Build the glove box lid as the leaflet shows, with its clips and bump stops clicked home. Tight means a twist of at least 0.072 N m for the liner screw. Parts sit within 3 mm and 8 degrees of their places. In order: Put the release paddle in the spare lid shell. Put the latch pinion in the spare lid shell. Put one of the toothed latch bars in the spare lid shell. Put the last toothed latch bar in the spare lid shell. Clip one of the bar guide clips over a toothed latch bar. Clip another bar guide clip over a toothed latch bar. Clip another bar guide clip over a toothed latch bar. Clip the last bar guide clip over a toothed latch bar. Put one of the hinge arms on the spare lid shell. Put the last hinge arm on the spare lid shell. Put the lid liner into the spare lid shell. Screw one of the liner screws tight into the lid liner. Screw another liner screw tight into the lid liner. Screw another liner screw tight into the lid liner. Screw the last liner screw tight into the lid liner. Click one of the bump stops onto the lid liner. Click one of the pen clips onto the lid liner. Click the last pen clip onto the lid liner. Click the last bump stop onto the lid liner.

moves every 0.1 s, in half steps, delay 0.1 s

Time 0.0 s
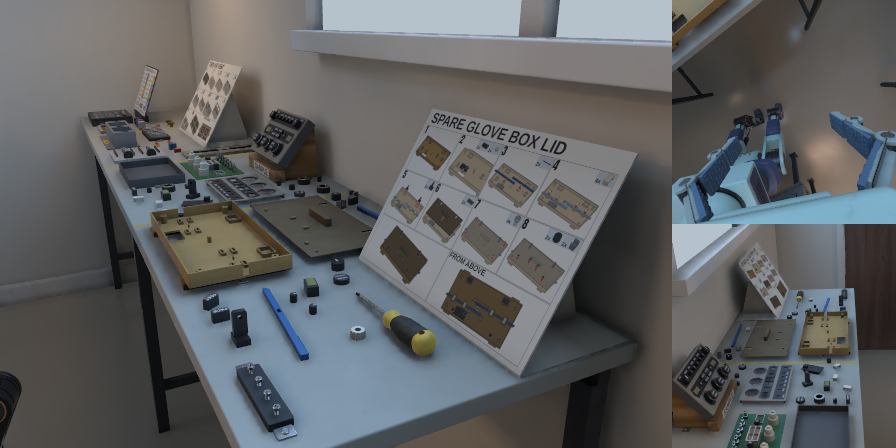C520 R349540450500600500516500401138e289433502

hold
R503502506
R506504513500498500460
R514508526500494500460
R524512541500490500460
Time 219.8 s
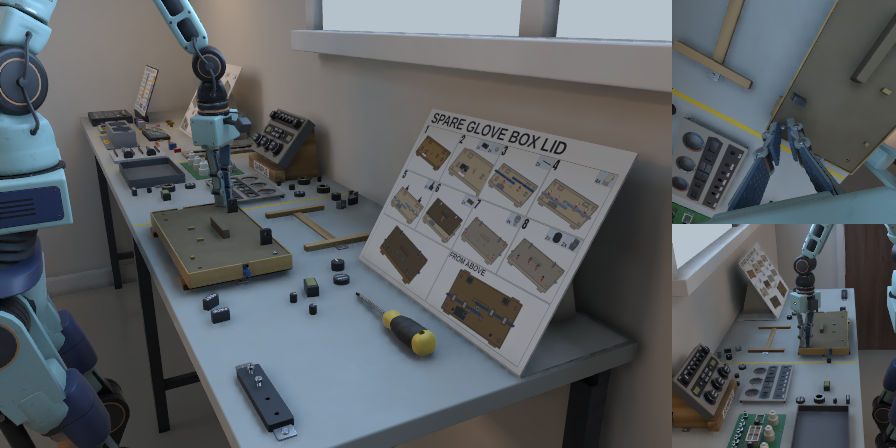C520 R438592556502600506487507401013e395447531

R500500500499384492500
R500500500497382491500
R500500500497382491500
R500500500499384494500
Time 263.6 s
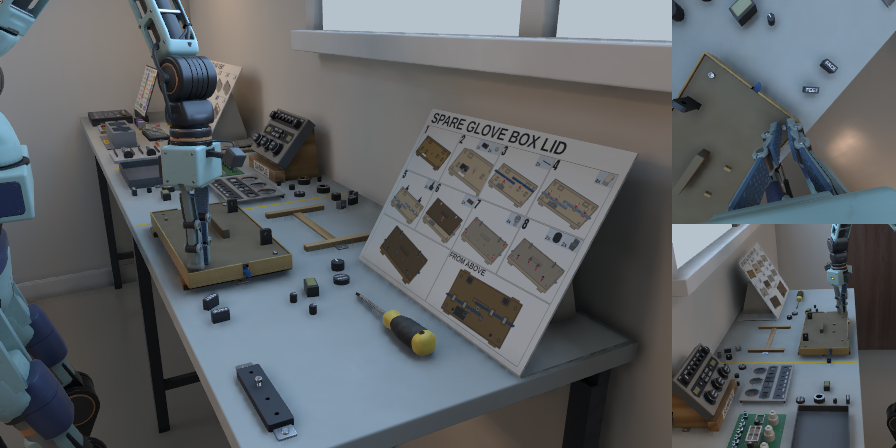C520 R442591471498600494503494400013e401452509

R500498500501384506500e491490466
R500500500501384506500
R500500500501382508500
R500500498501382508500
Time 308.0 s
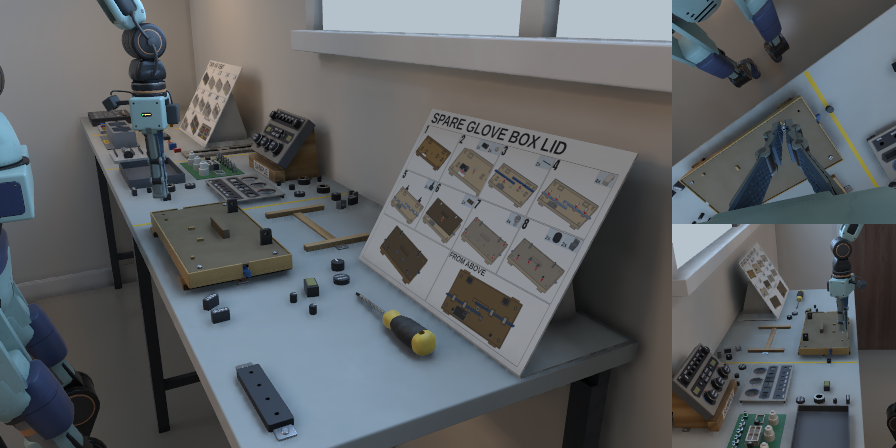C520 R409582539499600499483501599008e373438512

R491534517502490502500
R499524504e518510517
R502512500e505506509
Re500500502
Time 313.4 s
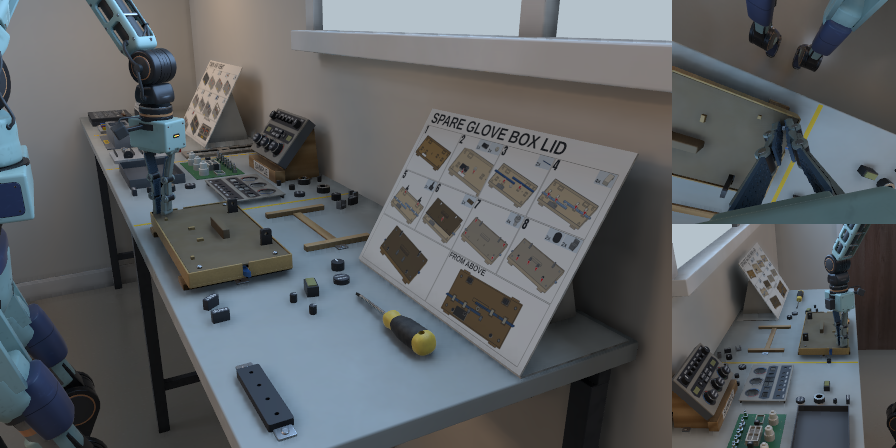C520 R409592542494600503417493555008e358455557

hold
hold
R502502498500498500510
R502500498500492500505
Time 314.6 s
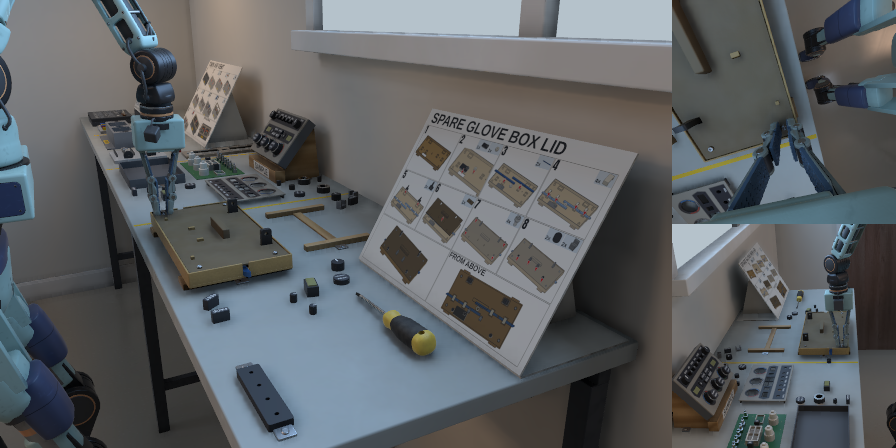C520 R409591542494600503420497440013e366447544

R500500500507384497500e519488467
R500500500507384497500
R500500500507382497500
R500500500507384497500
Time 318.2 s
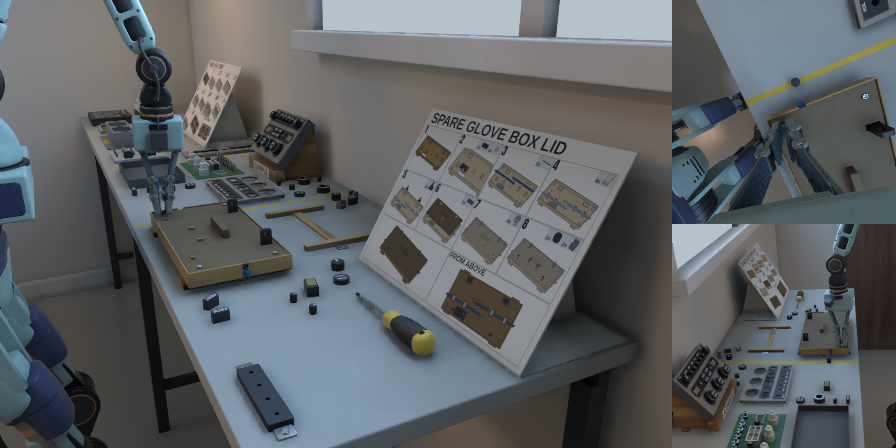C520 R409592542494600503599505511008e377443525

R500500500491618505500
R500500500493616505500
R500500500493616503500
R500500500493616503500e482506536
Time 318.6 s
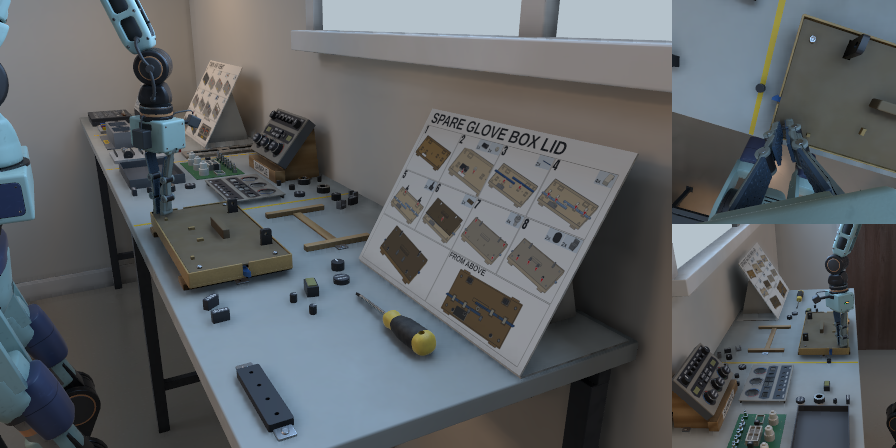C520 R409592542495600503571506430008e374443531

R500500500493616505500
R502500500493616505500
R502500498493618503500
R500502498491616503500
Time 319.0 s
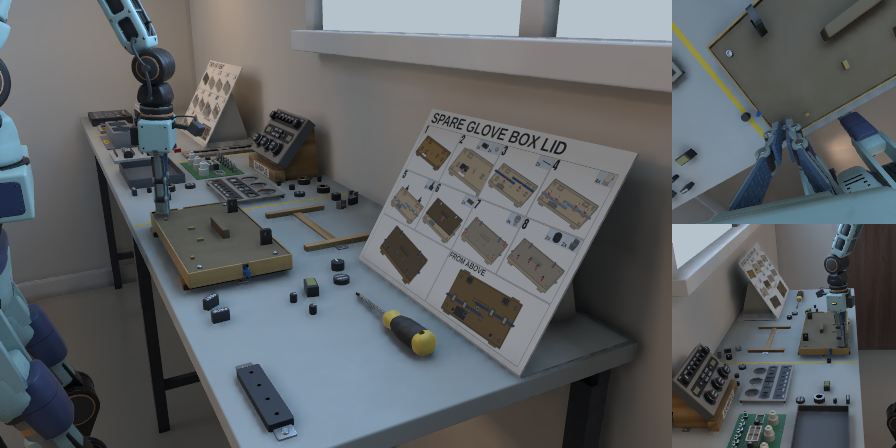C520 R409592542494600503489503401008e370445538

R500502498491614503500e476514539
R500502498493616505500
R500502498493616503500
R500502498491614503500e473520544
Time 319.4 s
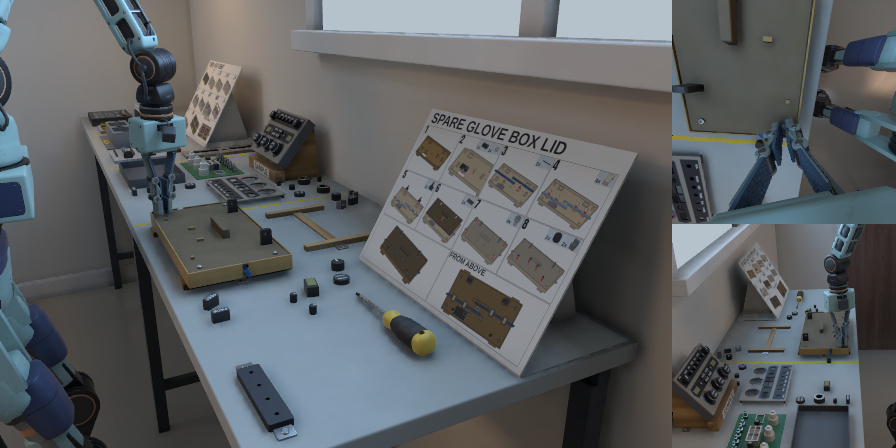C520 R409592542494600504416497445008e365448545

R500502498491614505500
R500502498491618505500
R500502498491612503500
R500502498493600503500e476526539
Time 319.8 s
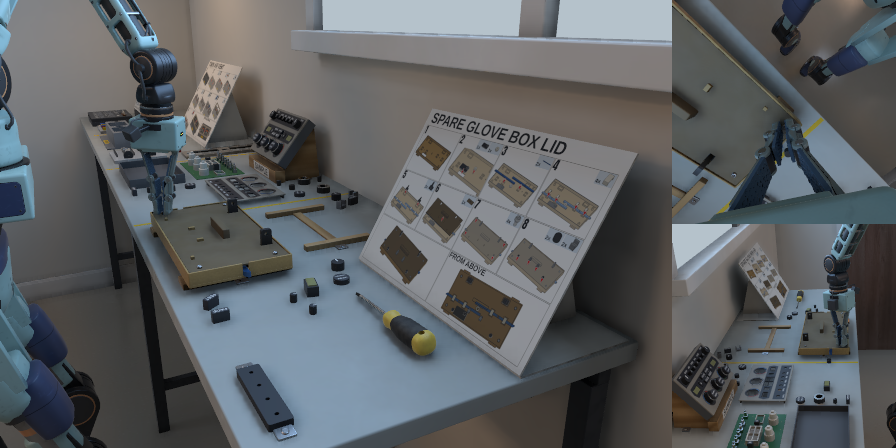C520 R409592542494600503404494528008e360452554

R500502498495572503505
R500502498496534501500
R500502498498508500500
R500500500
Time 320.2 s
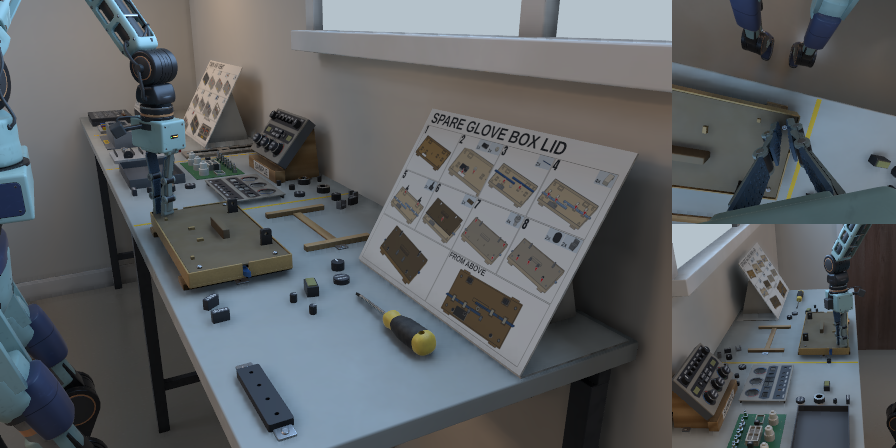C520 R409592542494600503419494558013e358455558

R500500500500478500500
R498498500502442498500
R500498500507412497500
R500498500507394497500
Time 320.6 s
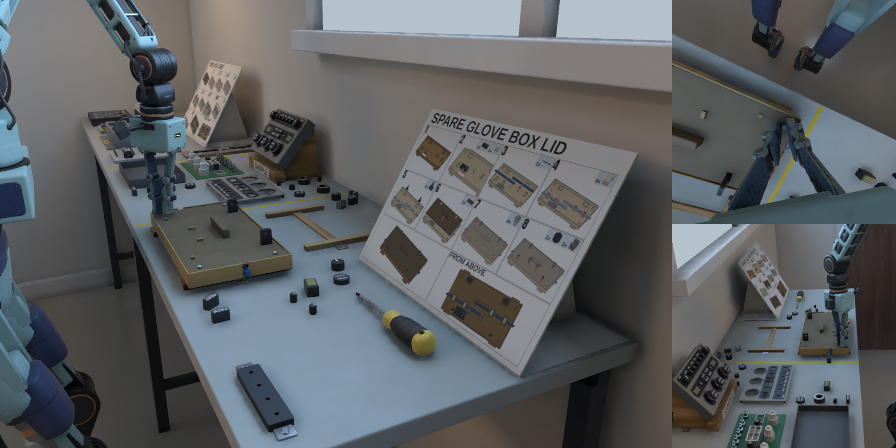C520 R409591542494600503403494523013e360452553

R500500500507386497500
R500500500507382497500e522482465
R500500500507384497500
R500500502507386497500
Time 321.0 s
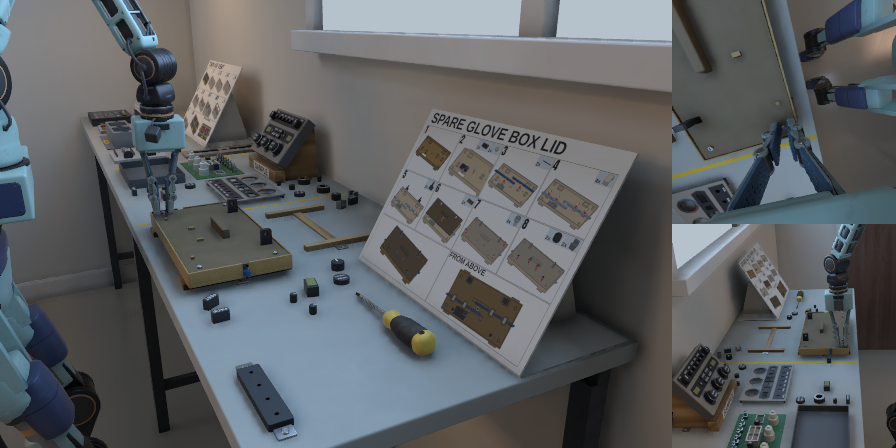C520 R409592542494600503421497439013e365448545

R500498500507384495500
R500498498507384495500
R500500500507384497500
R500500500507384497500e520492475
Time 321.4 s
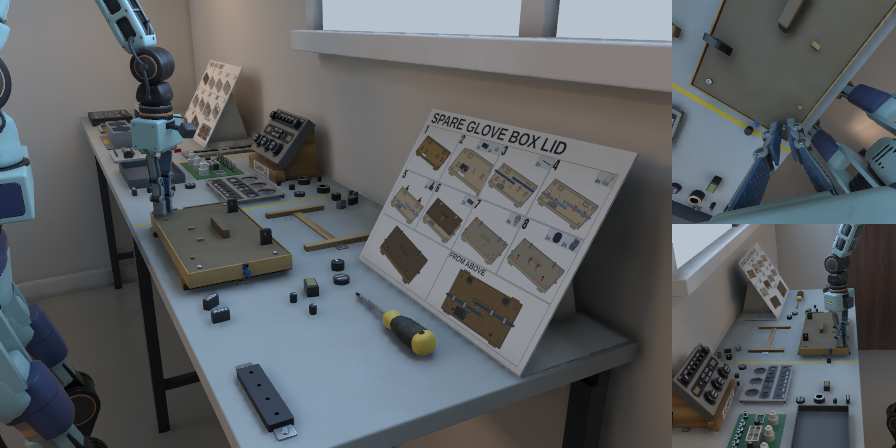C520 R409591542495600503496502400013e370445537

R500500500507384497500
R498500500507384497500
R500500500507384497500
R500500500507382497500
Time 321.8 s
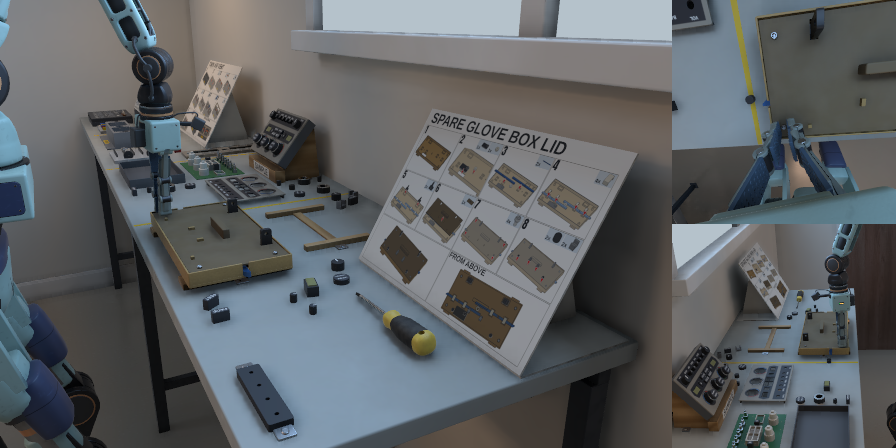C520 R409591542494600503575506434013e374443531

R500500500507384497500
R500500500507386497500
R500500500507384497500e512498478
R500500500507384497500
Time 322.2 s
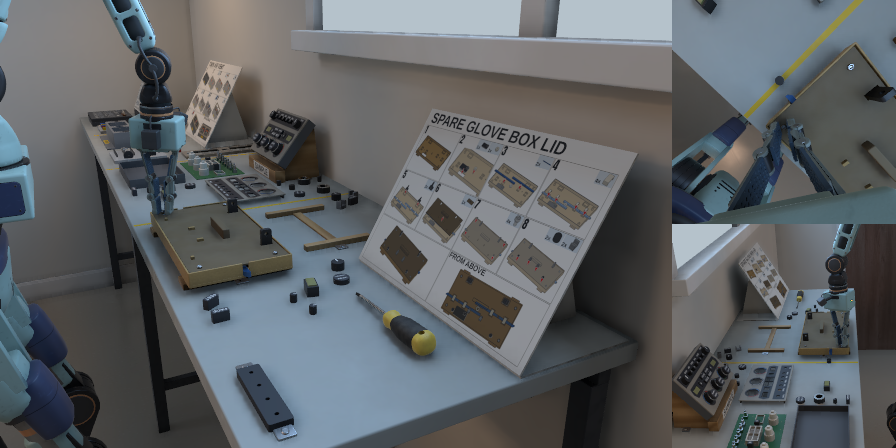C520 R409592542494600503598505517013e377443525

R500500500507386497500
R500500500507384495500
R500500500509382495500
R500500500507384497500
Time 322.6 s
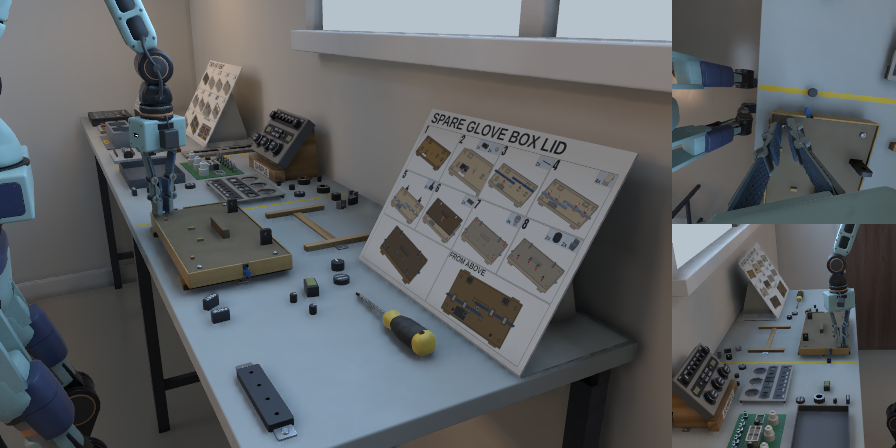C520 R409592542495600503550500587013e381442519

R500500498507390497500e513502482
R500502500507402497500
R498502500504428499500
R498502500502466500500
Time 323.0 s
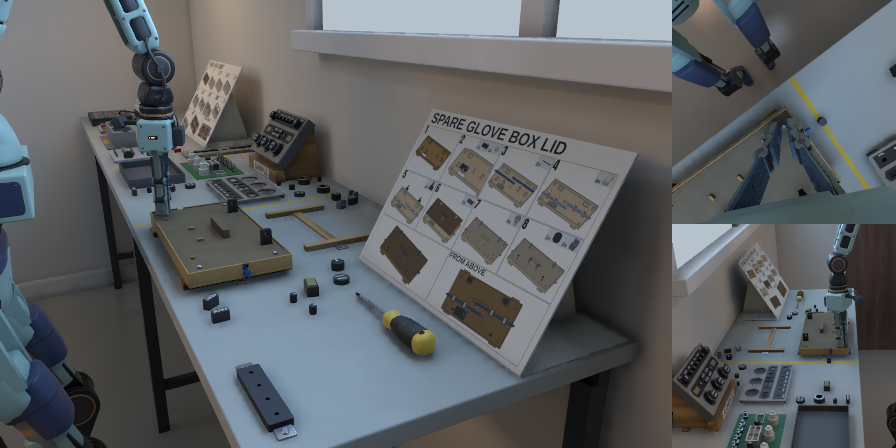C520 R409592542494600503481496598013e384443515

R500500500
hold
hold
R500500500500502500495
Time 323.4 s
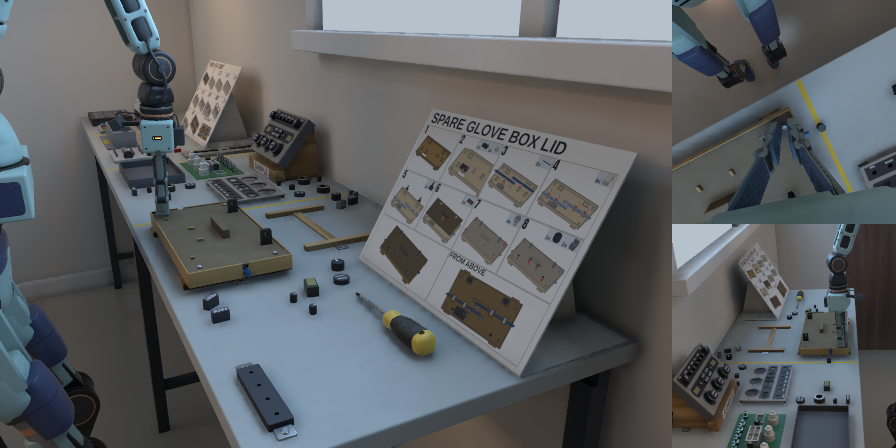C520 R409592542494600503477496597013e384443515

hold
hold
hold
R500500500498520500500
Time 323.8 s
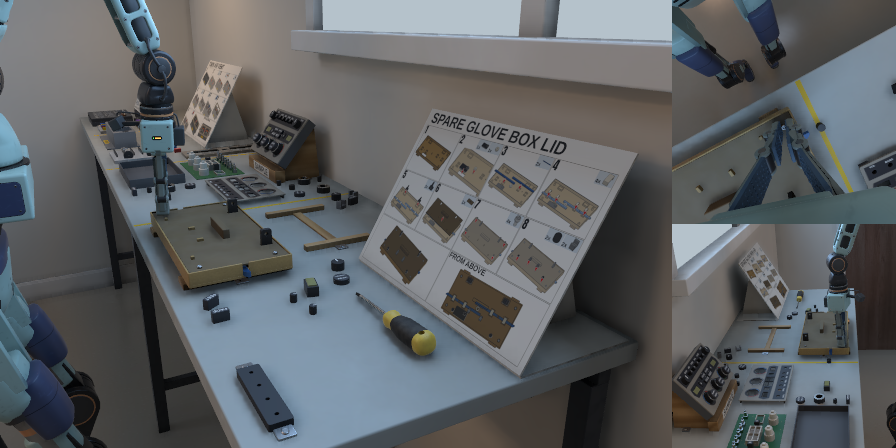C520 R409592542494600503477496597008e384443515

R500500500496556501497
R500500498493588503500
R500500498493606503500
R500500498493616503500
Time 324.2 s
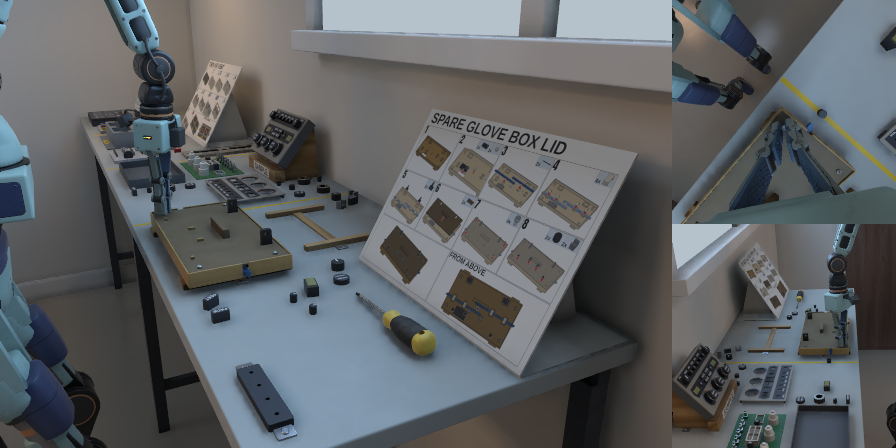C520 R409592542494600503536499593008e382443519

R500500498493616503500
R500500498491618505500
R500500498491618505500e481502533
R500500498493616503500
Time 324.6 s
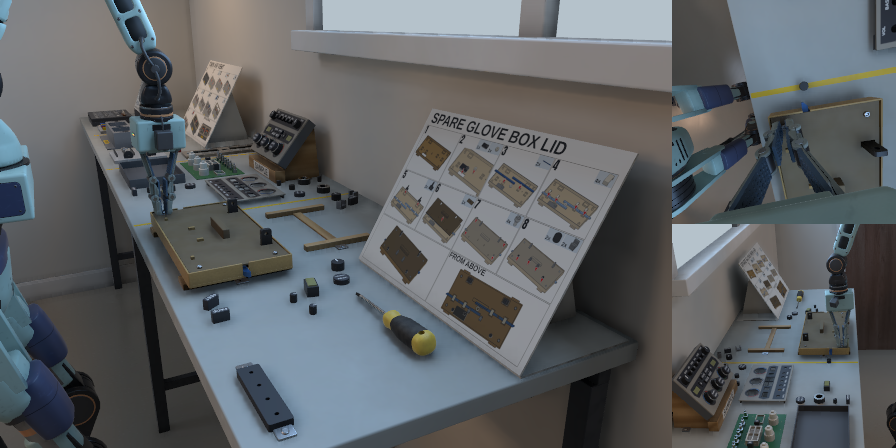C520 R409592542494600503595505531008e378443524

R500500498493614503500
R500500498491614505500
R500500498491616505500
R500500498493616505500e481506533
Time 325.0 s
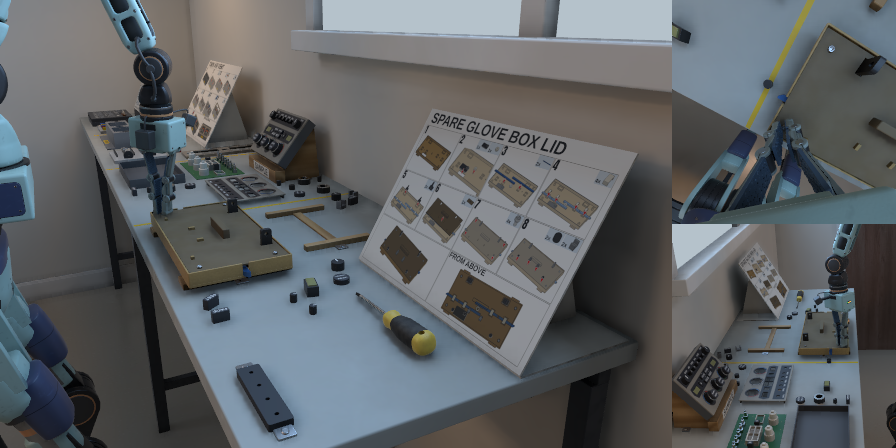C520 R409592542494600503584506446008e375443530

R500500498493616503500
R500500498491614503500
R500500498491614505500
R500502498493616505500
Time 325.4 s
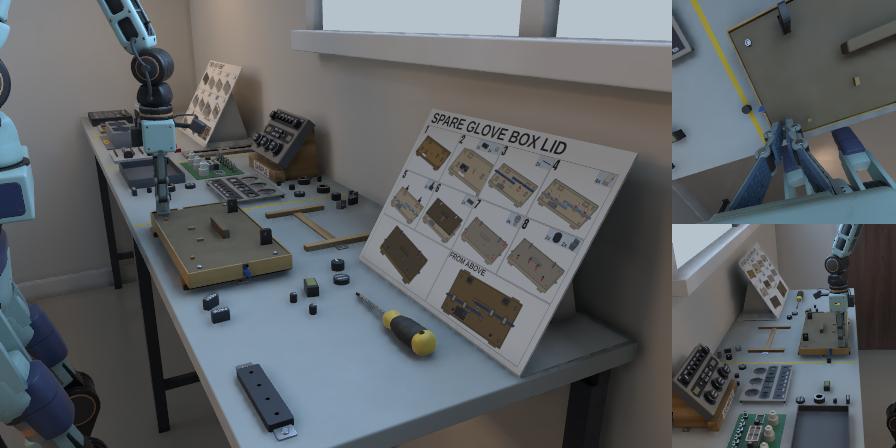C520 R409592542494600503512504401008e370445537

R500502498493618503500
R500502500491618503500e477514541
R500502500491616505500
R500502500493616505500e475518545
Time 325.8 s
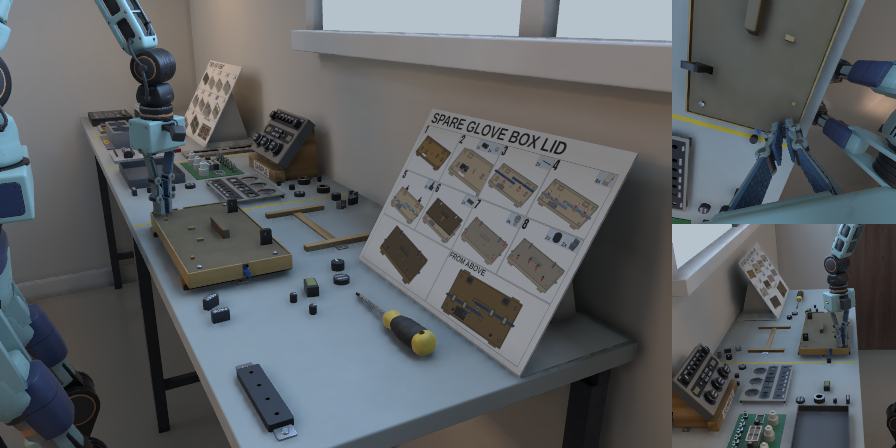C520 R409592542494600503431498428008e366447544

R500502498493616503500
R500502500491616503500
R500502500491616505500
R500502500493610505500
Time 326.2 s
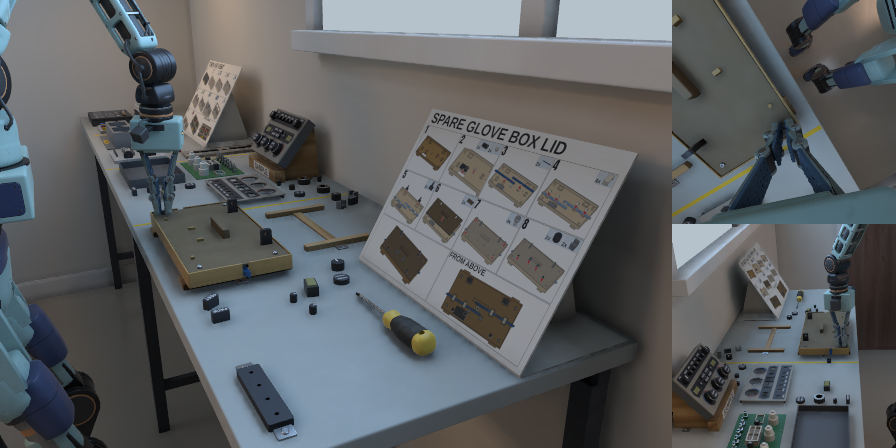C520 R409592542494600503400494507008e361452552

R502502500493600503500e477528541
R502502500494572501505
R502500500496534501500
R500500498500486500500
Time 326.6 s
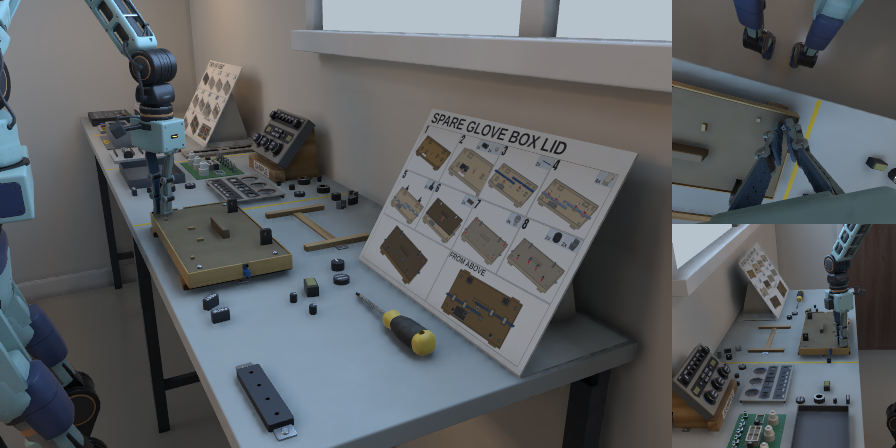C520 R409592542494600503419494558013e357456558

R500498498502442498500
R498498500505412497500
R500498500507394497500
R500500500507386497500e522478463
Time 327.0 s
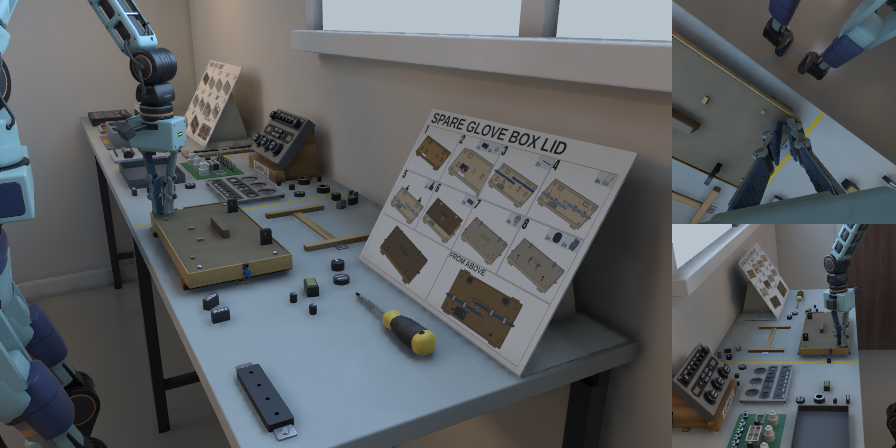C520 R409591542494600503400494502013e361451552

R500500500507384497500
R498500500507382497500
R500498500507382497500
R500500500507382497500
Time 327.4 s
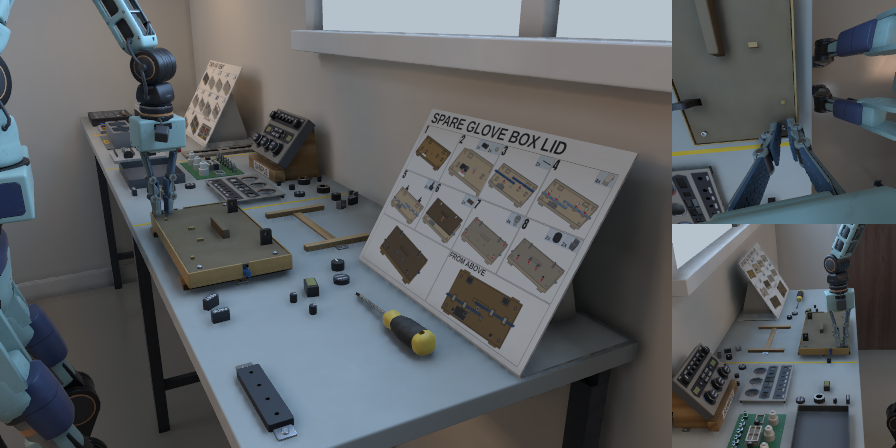C520 R409591542494600502436498423013e366447543

R500500500507386497500e519488469
R500500500507384497500
R500500500507382497500
R500500500509382497500
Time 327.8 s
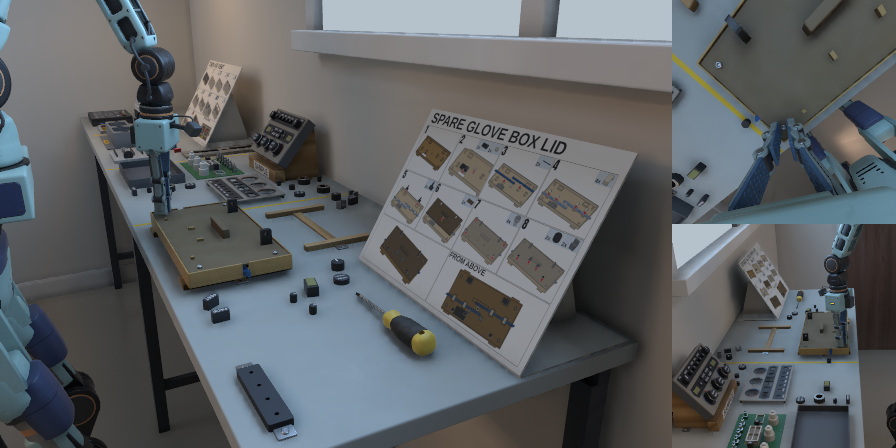C520 R409591542494600502518503402013e370444536

R500498500509384497500
R500500500507384497500e514494476
R500500500507384497500
R500500500507384497500
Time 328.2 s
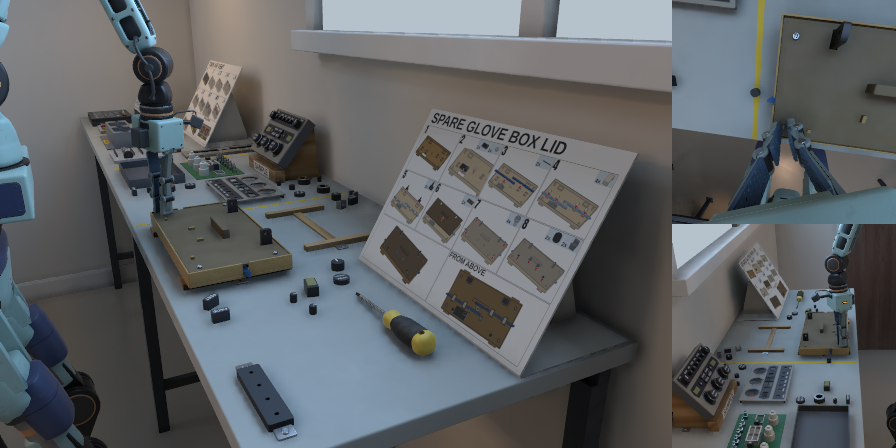C520 R409591542494600503587507451013e374443530

R500500500507382495500
R500500500507384495500
R500500500507384497500
R500500500507384497500e513498480
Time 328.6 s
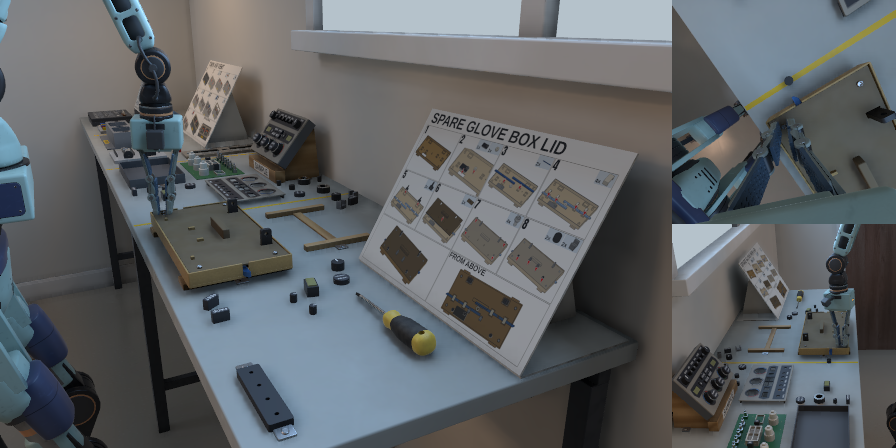C520 R409591542494600503593504537013e378442524

R500500500507384497500
R498500500507384497500
R500500500507384497500
R500500500507390497500
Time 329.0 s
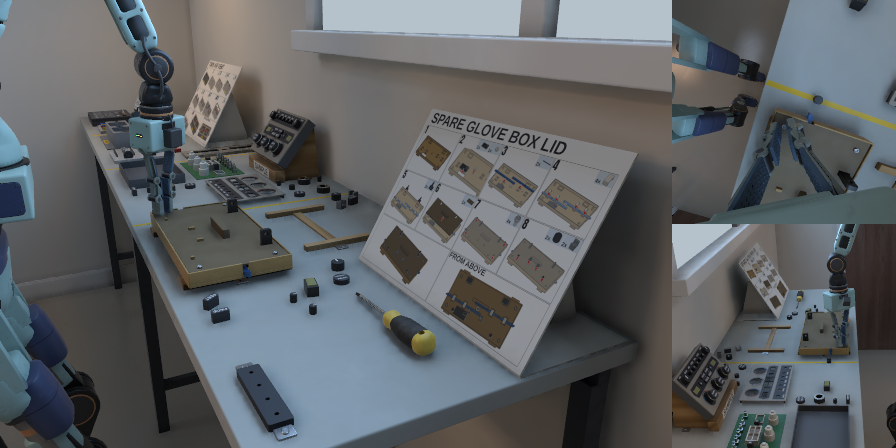C520 R409591542494600502530499595013e381442519

R500502500507400497500
R500504500505428497500
R500502500502468498500
hold
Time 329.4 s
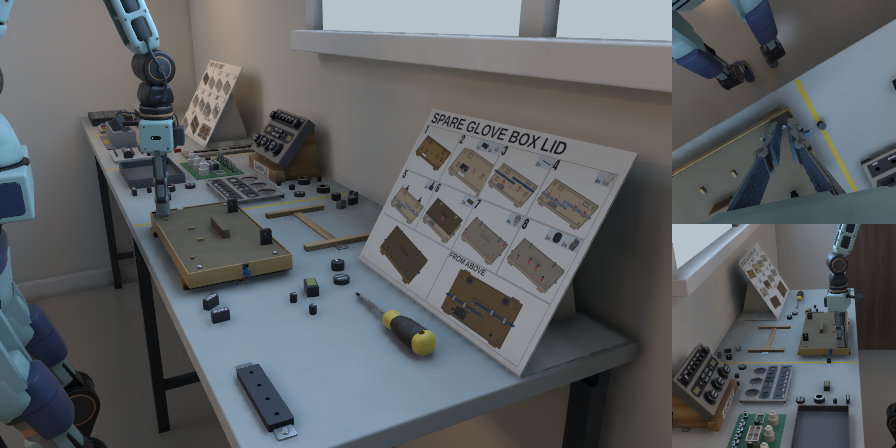C520 R409592542495600503477496597013e384443515

hold
R500500500500500500495
hold
hold
hold
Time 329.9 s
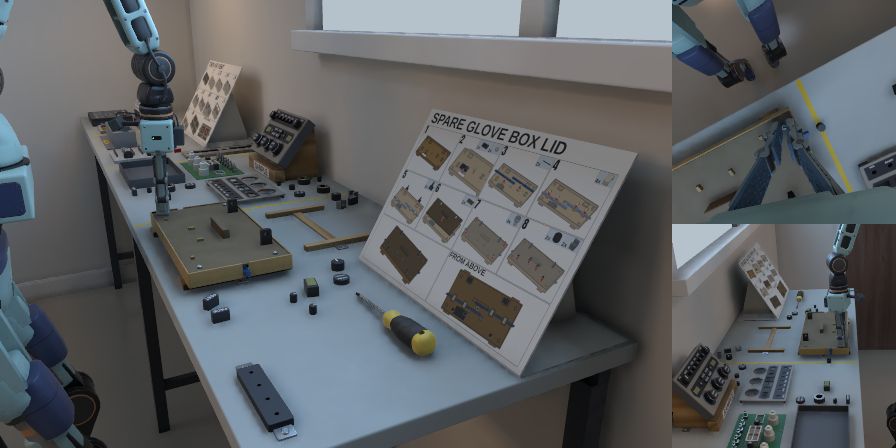C520 R409592542495600503477496597008e384443515

R500500498500508502497
R500500498498538502500
R500500498496574501500
R500500498493600503500
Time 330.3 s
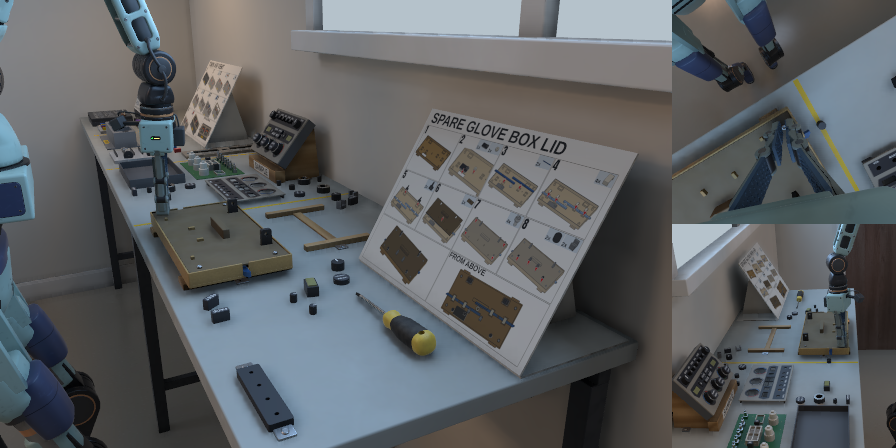C520 R409592542494600503496497600008e383443516

R500500498493612505500
R500500498493616503500
R500500498491616503500
R500500500491616505500e480502535
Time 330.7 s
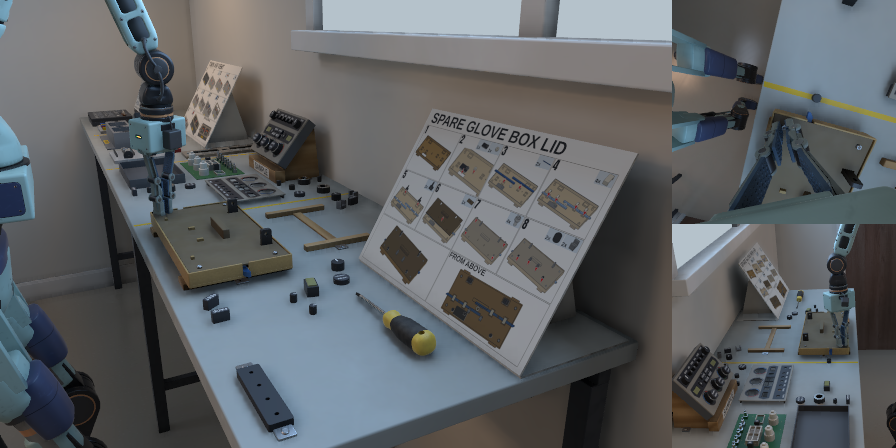C520 R409592542495600503572501569008e380443521

R500500500493616505500
R500500498493616503500
R500500498491616503500
R500500500491616505500
